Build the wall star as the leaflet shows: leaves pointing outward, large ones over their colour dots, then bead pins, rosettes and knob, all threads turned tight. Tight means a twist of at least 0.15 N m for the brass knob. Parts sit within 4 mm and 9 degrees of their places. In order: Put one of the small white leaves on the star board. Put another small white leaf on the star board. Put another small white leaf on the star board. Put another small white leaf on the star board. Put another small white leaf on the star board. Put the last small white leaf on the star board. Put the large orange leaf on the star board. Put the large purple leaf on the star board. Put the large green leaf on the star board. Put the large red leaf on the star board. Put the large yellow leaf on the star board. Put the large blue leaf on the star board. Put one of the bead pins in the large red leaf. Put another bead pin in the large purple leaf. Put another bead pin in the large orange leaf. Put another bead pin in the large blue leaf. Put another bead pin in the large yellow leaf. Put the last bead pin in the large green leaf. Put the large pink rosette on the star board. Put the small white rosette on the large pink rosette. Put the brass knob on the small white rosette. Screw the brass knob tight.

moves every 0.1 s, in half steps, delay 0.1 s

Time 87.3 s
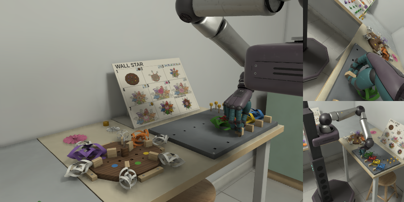C514 R577574454500600500424500435007t515535624i524557625m506557625r490540561l479540555e532473442

R463400482500540500500e472414462
R430428469500570500500r500501497l500501498e464416448
R401456456500596500500
R381480446501616502500
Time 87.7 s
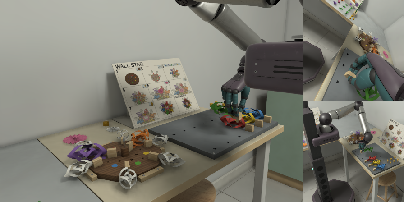C514 R572559453500600500414501448007t515535624i524557625m507557625r490541558l479540553e528461437

R372490442501626502500r499501499l500501499
R370496441501630502500e443408373
R370496441499632502500e444404348
R371498438499632502500r500502499l500500499e450404321
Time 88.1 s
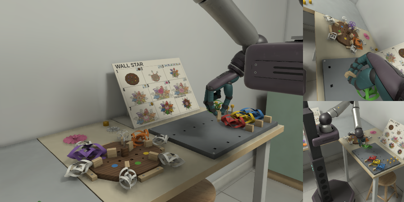C514 R550557444500600501402500518007t515535624i524557625m507557625r490542557l478542552e518443417

R373496438500632500500e467404291
R375496439500630500500e481414270
R377496439500630500500
R383498437501626502500
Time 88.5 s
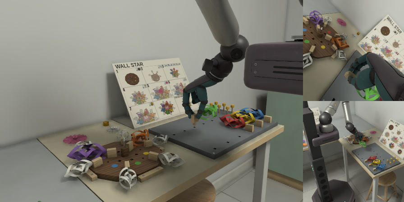C514 R532557437501600501429500571007t515535624i524557625m507557625r490543556l478542551e513432394

R385500436499620502500
R386502434497614503500
R382504433497610503500e520622248
R378502434497608503500e517632307
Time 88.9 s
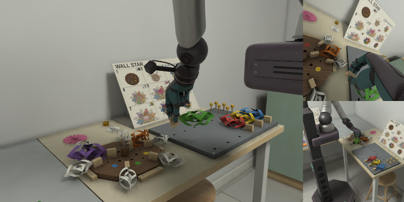C514 R515557430501600501488499599007t515535624i524557625m507557625r490543556l478542551e514431355

R375498437501612502500e506630379
R377498445502616499500
R389516452503604497500
R409540462501586498500
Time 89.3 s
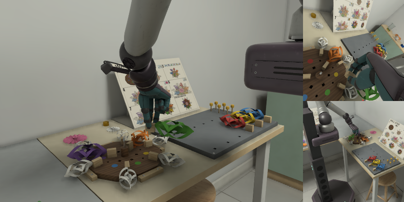C514 R496558420499600499546501589007t515535624i524557625m507557625r490543556l478542551e515450331

R443566475501556498500
R469582488499532498500
R488574495
R498554499
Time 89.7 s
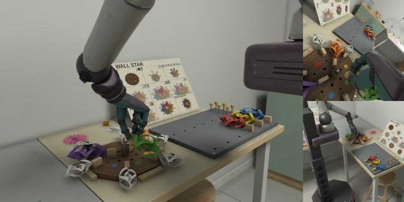C514 R485566415500600501575500566007t515535624i524557625m507557625r490543556l478542551e510464335

R500530500
hold
R502504501
hold
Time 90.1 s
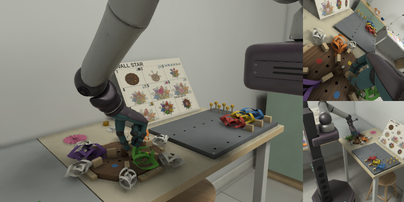C514 R484573414500600500577500564007t515535624i524557625m507557625r490543556l478542551e508469337

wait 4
R502498501
hold
hold
R504498501500498500500
R506498500500496500500
hold
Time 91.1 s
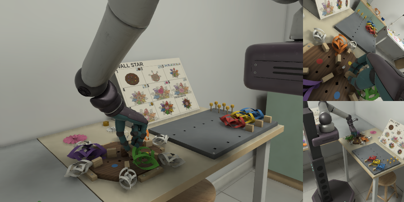C514 R484573415500600500576500565007t515535624i524557625m507557625r490543556l478542551e508469337

R506498498500496500500
hold
hold
R502502501
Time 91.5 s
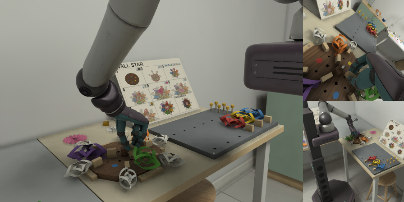C514 R485573415500600500575500566007t515535624i524557625m507557625r490543556l478542551e508469337

R502506501
R502512501
R504518499
R504520499
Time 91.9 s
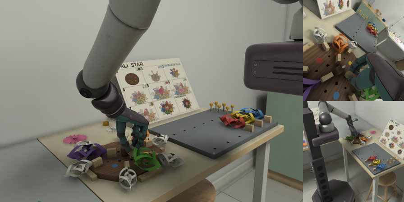C514 R485574415500600500575500566007t515535624i524557625m507557625r490543556l478542551e508470337

R502522499
R502516499
R502512499
hold
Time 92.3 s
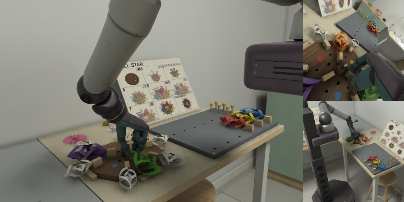C514 R485577415500600500575500566007t515535624i524557625m507557625r490543556l478542551e508472338

hold
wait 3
Rt501506498i499497499m500497499
R502498499t500499500i500499500m500499500
Rt500498500i500502500m500502500
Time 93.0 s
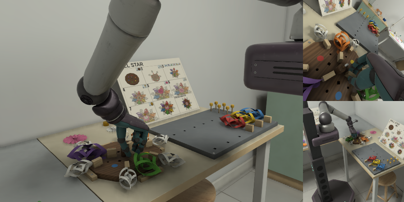C514 R485578415500600500575500566008t516534624i524558625m507557625r490543556l478542551e508472338

R502496499t500496500i500504500m500504500
R502488499t500494500i500507500m500509500r500499502l500499501
R504474501i500507500m500508500r500496504l501498505e505488490
R504446501500498500500t500497500r500499504l500499504e510468484
